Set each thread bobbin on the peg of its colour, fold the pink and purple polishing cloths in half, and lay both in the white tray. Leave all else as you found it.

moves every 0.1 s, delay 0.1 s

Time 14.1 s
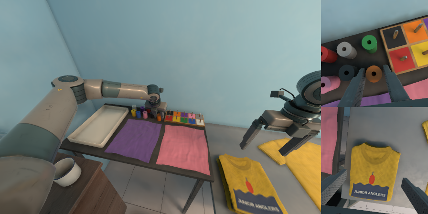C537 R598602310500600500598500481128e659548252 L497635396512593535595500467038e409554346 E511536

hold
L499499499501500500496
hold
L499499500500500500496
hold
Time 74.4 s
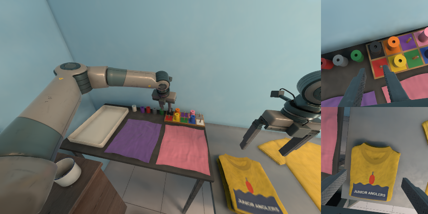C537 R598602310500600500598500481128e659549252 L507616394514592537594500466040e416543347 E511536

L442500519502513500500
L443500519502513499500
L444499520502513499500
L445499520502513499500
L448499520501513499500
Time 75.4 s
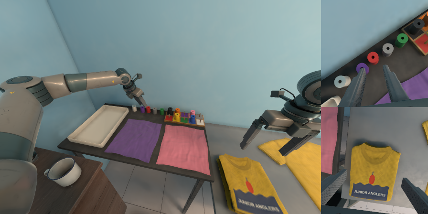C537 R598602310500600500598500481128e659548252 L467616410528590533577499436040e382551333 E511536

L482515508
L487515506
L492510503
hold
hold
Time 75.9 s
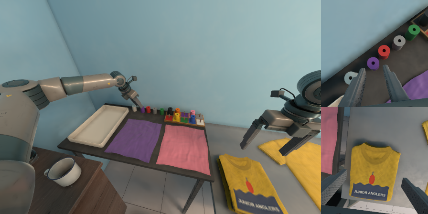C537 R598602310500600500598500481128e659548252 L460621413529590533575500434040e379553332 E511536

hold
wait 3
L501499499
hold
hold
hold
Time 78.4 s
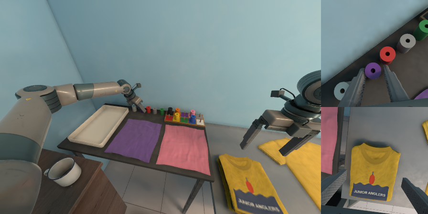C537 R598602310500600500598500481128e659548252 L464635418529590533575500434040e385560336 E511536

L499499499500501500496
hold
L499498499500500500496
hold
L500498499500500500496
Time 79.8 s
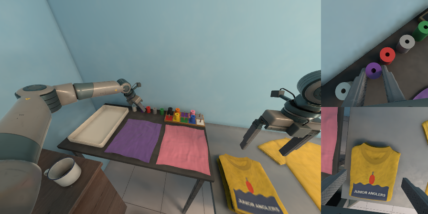C537 R598602310500600500598500481128e659548252 L464633418529590532575500434032e385559336 E511536

L499473499
L500470499
L505465498500498500500
L512464497500496500500e510479504
L523471495500494500500
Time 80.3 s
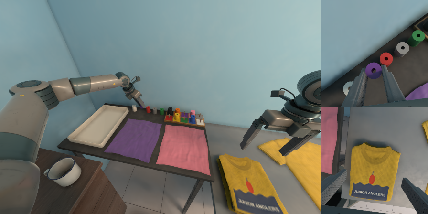C537 R598602310500600500598500481128e659548252 L465622418529590533575500434032e385555335 E511536

L532480494501492500500
L539490492501491500500
L543495492501491500500
L546497491500491500500
L548498491500491500500
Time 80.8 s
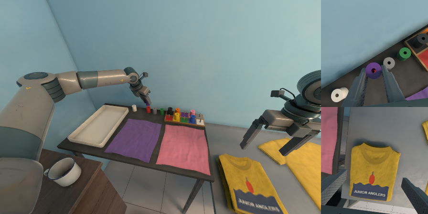C537 R598602310500600500598500481128e659548252 L478616416525590536582500443032e392549339 E511536

L551499490500491500500
L553499490500491499500
L554499489501491499500
L554499489501491499500
L555499489501491500500e554493513
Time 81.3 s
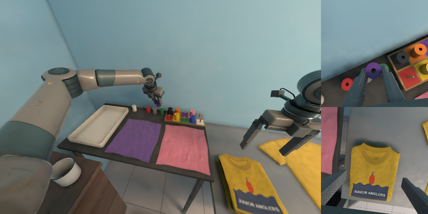C537 R598602310500600500598500481128e659548252 L498616412521590539588500453032e407547345 E511536

L555499490500491500500
L554498490500490500500
L553499489500491500500
L551499490501491499500
L549499490501491499500
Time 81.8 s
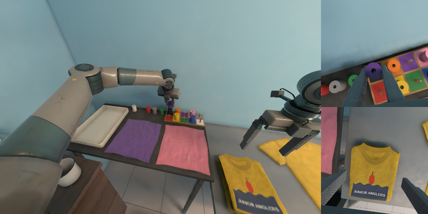C537 R598602310500600500598500481128e659548252 L519616408515590541594500465032e428544349 E511536

L545499491501491499500
L541499491500491500500
L536499492500493500500
L530500493500494500500
L524504495
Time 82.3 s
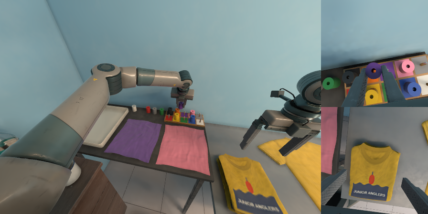C537 R598602310500600500598500481128e658548252 L536616405510590543597500476032e447544349 E511536

L518509496
L513512496
L509511497
L506508498
hold
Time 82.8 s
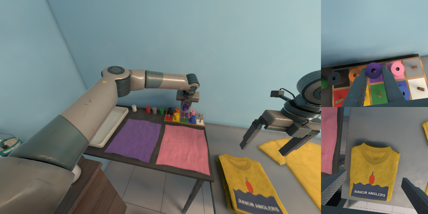C537 R597602310500600500598500481128e658548252 L543620404509590543598500478032e456547349 E511536

hold
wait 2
L499499499500499500500
hold
L498499498
L497500499
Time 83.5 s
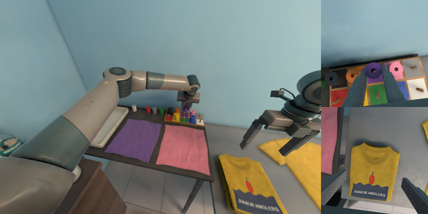C537 R597602310500600500598500481128e658548252 L544621404509590543598500479032e457547349 E511536

L497501499
L497502499
L498504499
L499505499
L499505499
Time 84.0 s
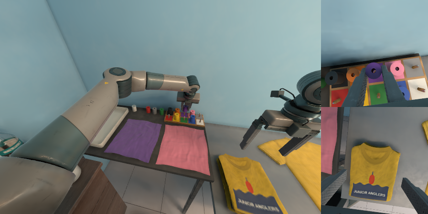C537 R597602310500600500598500481128e658548252 L543622404509590543598500479032e457548349 E511536

L499506499
L499506499
L499506499
L499506499
L498506499
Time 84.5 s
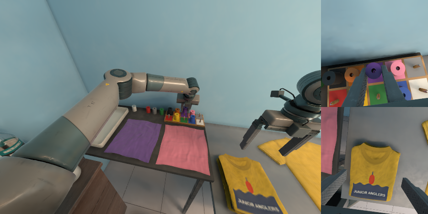C537 R597602310500600500598500481128e658548252 L543625404509590543598500479032e457549349 E511536

L498506499
L498506499
L499506499
L499506499
L499506499
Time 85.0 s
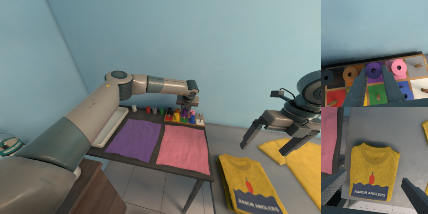C537 R597602310500600500598500481128e658548252 L543627404509590543598500479032e457551349 E511536

L499506499
L499506499
L499505499
L499503499
hold
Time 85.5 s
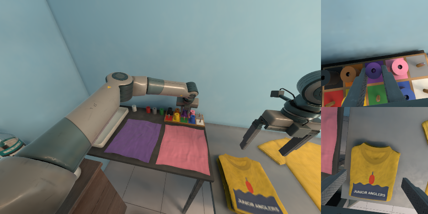C537 R597602310500600500598500481128e658548252 L543630404509590543598500479032e457553349 E511536

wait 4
L498499499
L497499499
hold
hold
L498499499500500500510
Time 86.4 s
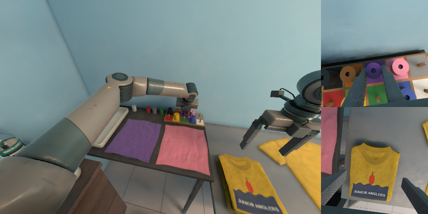C537 R597602310500600500598500481128e658548252 L543631404509590543598500479032e457553349 E511536

L498499499500500500508
hold
hold
hold
hold
L499494496
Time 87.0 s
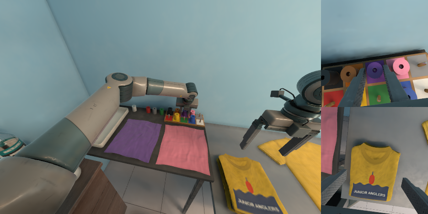C537 R597602310500600500598500481128e658548252 L543631404509590543598500479040e457553349 E511536

L499489493
L498483489
L497477487
L494471488
L489468490
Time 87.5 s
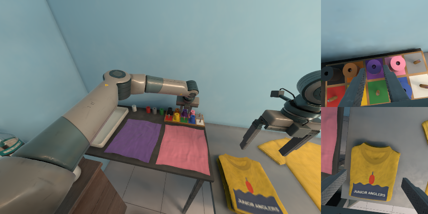C537 R597602310500600500598500481128e658548252 L543626401509590544598500479040e455550349 E511536

L479469494
L468473497
L459482499499501500500
L453490502498501500500
L450497504
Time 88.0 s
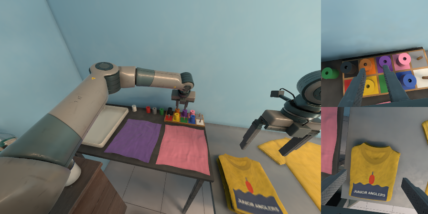C537 R597602310500600500598500481128e658548253 L533616399509590543598500479040e446543349 E511536

L447499506498501501500e455498498
L445499508498501501500e453498496
L443499510498502501500
L442499512
L442500513498501500500
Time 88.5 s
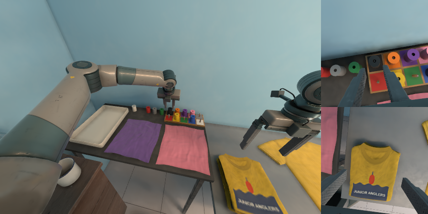C537 R598602310500600500598500481128e659548252 L512615403510591541597500477040e428542348 E511536

L443500514497501500500
L443500514497501501500
L445500515
L448500514498501501500
L453501513
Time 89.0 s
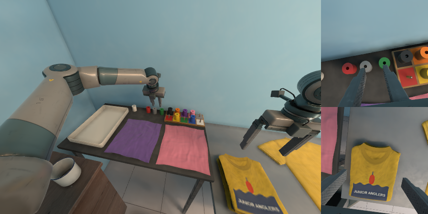C537 R598602310500600500598500481128e659548252 L491616408510592538597500475040e410543345 E511536

L459502511499501500500
L467506509499501500500e482505494
L473511508
L480514506
L485514504
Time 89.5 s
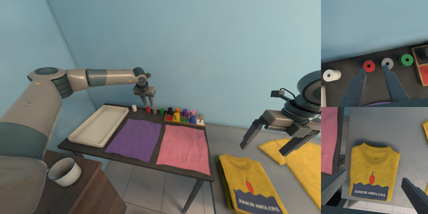C537 R598602310500600500598500481128e659548252 L477618413510593536597500474040e400546342 E511536

L491509502
hold
hold
hold
hold
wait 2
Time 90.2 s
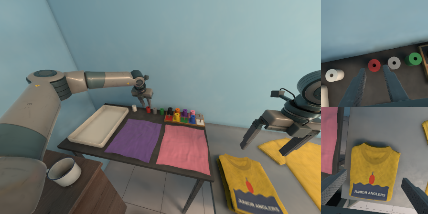C537 R598602310500600500598500481128e659548252 L474621414510593536597500474040e398547341 E511536

L500499499
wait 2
L500503501
L501506502
L501512504
L501515506
L501518507
L502519507
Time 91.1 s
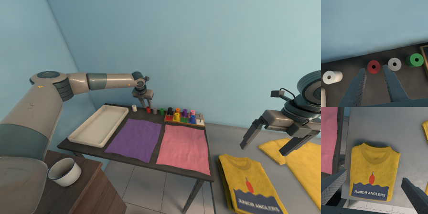C537 R598602310500600500598500481128e659548252 L475625415510593536597500474040e399549342 E511536

L502520507
L502519507
L501517506
L501513505
L500508503
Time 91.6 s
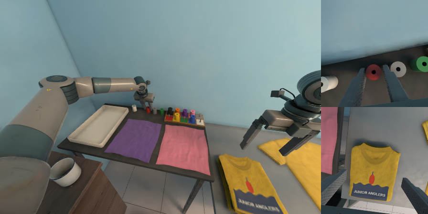C537 R598602310500600500598500481128e659548252 L476632418510593536597500474040e402554344 E511536

hold
hold
hold
L499499499500500500496
hold
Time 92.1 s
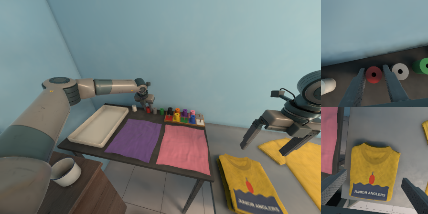C537 R598602310500600500598500481128e659548252 L476635419510593536597500474040e402555344 E511536

L499499499500500500496
hold
L500499499500500500496
hold
L500499499500500500496
L499499499500500500505
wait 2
L499493499
L500487499
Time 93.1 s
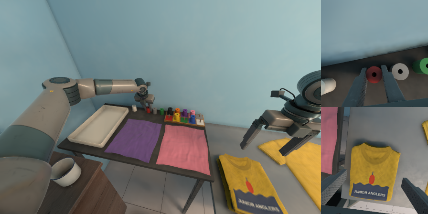C537 R598602310500600500598500481128e659548252 L476635419510593536597500474032e402555344 E511536

L500478499
L500471499
L501463498
L503459497
L512462491e508478500
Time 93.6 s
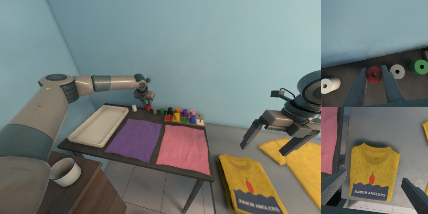C537 R598602310500600500598500481128e659548252 L476627419510593536597500474032e402551343 E511536

L523469485500499500500
L533480480
L539489476500498500500
L543495474
L546498472501498500500
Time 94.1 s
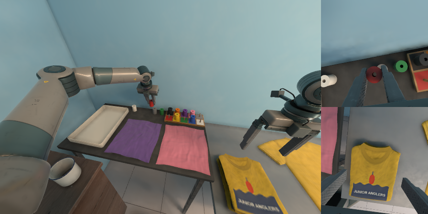C537 R598602310500600500598500481128e659548252 L485616414509593536597500475032e406544344 E511536

L547499471
L547499471501498500500
L545499472
L541500475500498500500
L534503479
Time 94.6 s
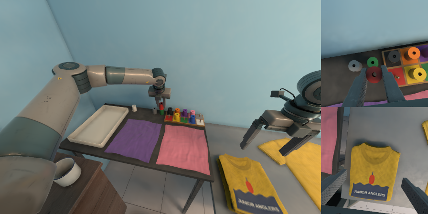C537 R598602310500600500598500481128e659548252 L503616403508592537597500478032e418542347 E511536

L527508483
L519512487
L512513491
L507509494
Le506501501
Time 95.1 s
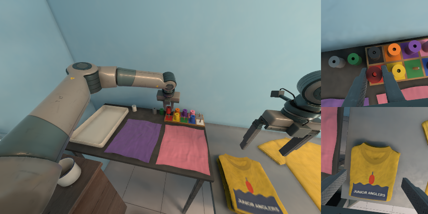C537 R598602310500600500598500481128e659548252 L513619397507593537598501479032e427543349 E511536

hold
hold
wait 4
L498499500
hold
hold
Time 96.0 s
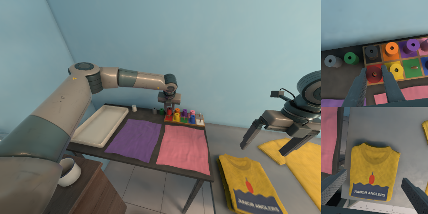C537 R598602310500600500598500481128e659548252 L515621397508593537598501479032e428543349 E511536

L498500499
L498501499
L497502499
L498503499
L498504499
L499505499
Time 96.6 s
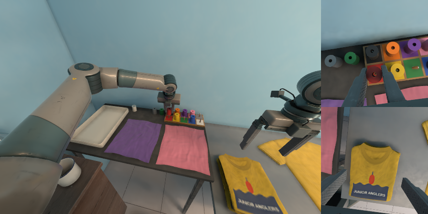C537 R598602310500600500598500481128e659548252 L514621397508593537598501479032e428544349 E511536

L499505499
L499506499
L499506499
L499506499
L498506499
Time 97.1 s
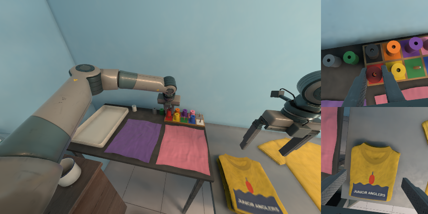C537 R598602310500600500598500481128e659548252 L514624397508592537598501479032e428545349 E511536

L498506499
L498506499
L498506499
L498506499
L498506499
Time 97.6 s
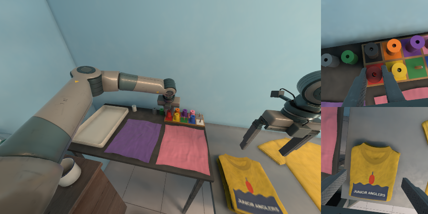C537 R598602310500600500598500481128e659548252 L514626397508592537598500479032e428547349 E511536

L498506499
L498507499
L498507499
L498507499
L498505499
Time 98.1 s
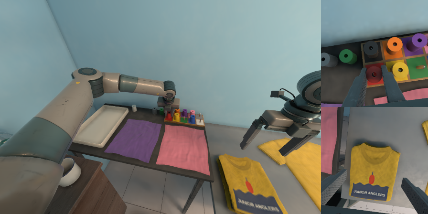C537 R598602310500600500598500481128e659548252 L514629397508592537598500479032e428548350 E511536

L498503499
hold
hold
hold
L498499499500500500510
L498499499500500500508
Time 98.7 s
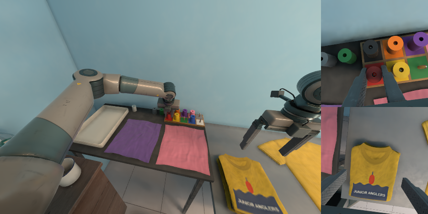C537 R598602310500600500598500481128e659548252 L514631397508592537598500479032e428549350 E511536

hold
hold
hold
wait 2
L499493495
L499485491
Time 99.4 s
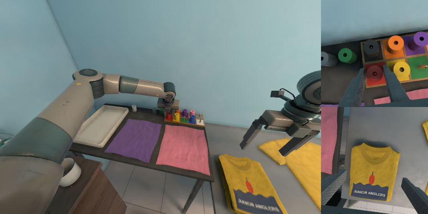C537 R598602310500600500598500481128e659548252 L514631397508592537598500479040e428549350 E511536

L497474488
L494467488
L485464495
L475465504
L465475514
